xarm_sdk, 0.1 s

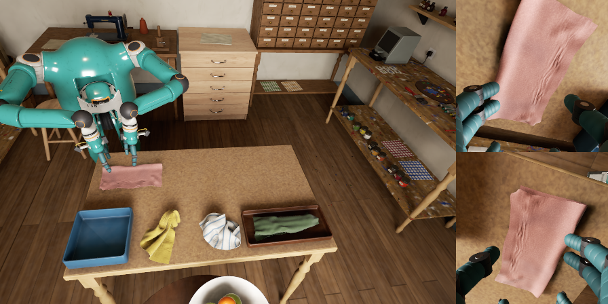R 488 -51 116, 10 14 -99, -100 0 -10, 75, tips 0 -46 145, 12 45 147, -12 45 147. L 492 54 114, 11 -15 -98, 99 1 10, 75, tips 0 47 145, 12 -45 147, -12 -45 147. Base. Camera 1433 -11 1000, -62 38 -69, 46 89 7
right.set_servo_cartesian([488.0, -51.4, 115.9, -174.2, 7.8, -89.4])
right.set_gripper_position(504)
right.move_thumb(0.0, -46.4, 145.4)
right.move_index(11.5, 45.4, 146.9)
right.move_middle(-11.5, 45.4, 146.6)
left.set_servo_cartesian([492.5, 53.6, 114.3, 173.9, 8.8, 89.9])
left.set_gripper_position(505)
left.move_thumb(0.0, 46.6, 145.5)
left.move_index(11.5, -45.5, 146.7)
left.move_middle(-11.5, -45.5, 146.7)
base.move(0.0, 0.0, 0.0)

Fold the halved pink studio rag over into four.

right.set_servo_cartesian([488.3, -51.9, 115.7, -174.2, 7.9, -89.3])
right.set_gripper_position(508)
right.move_thumb(0.0, -46.3, 145.4)
right.move_index(11.5, 45.3, 146.9)
right.move_middle(-11.5, 45.2, 146.6)
left.set_servo_cartesian([492.8, 53.0, 114.1, 174.0, 8.7, 89.9])
left.set_gripper_position(509)
left.move_thumb(0.0, 46.1, 145.5)
left.move_index(11.5, -45.3, 146.7)
left.move_middle(-11.5, -45.3, 146.7)
base.move(-8.1, -34.7, 3.2)
